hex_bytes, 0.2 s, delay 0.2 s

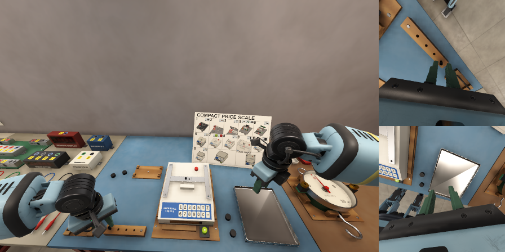R 248 418 256, 0 100 1, 88 0 48, 33. L -292 537 182, 1 100 -1, -82 0 -57, 19. Base. Camera 603, 0 55 84, 100 0 0

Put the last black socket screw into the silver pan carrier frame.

800800800800800800B3B800800800800800800D2A800800800
